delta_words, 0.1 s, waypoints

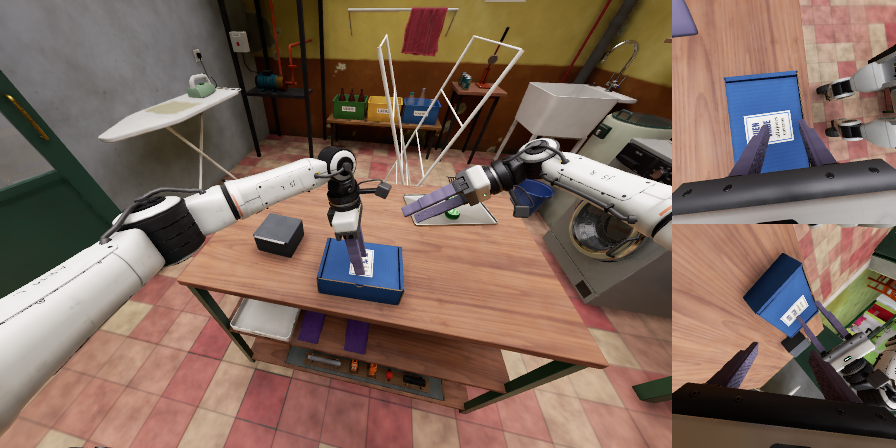R 199 370 432, -77 63 9, -58 -64 -50, 91. L 62 458 352, 24 95 -18, -16 -14 -98, 53. Base. Head 6 43. Camera 1367, 0 68 73, 100 0 0

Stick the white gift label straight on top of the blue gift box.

R right 0 tipaway 0 L right 5 down 5 away 21 tipaway 10 tipleft 5 B500500500 E499500
